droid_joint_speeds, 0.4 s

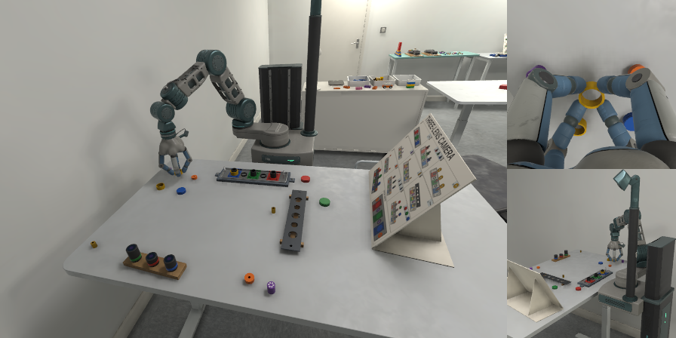R joints 95 -63 23 102 0 54 -63, 377 -374 42, 0 0 -100, 86 52 0, 27, tips 0 -23 156, 23 0 156, 0 24 157, -23 0 156. Torso joints 580. Base. Camera 1165 189 568, -82 -23 -52, -23 97 -7

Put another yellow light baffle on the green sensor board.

[-0.04, -0.40, -0.50, 0.50, -0.01, 0.00, 0.21, 0.92, 0.000, 0.000, 0.000, 0.000, 0.000, 0.000, 0.000, 0.000, 0.000, 0.000, 0.000, 0.000, 0.000, 0.000, 0.000, 0.000]
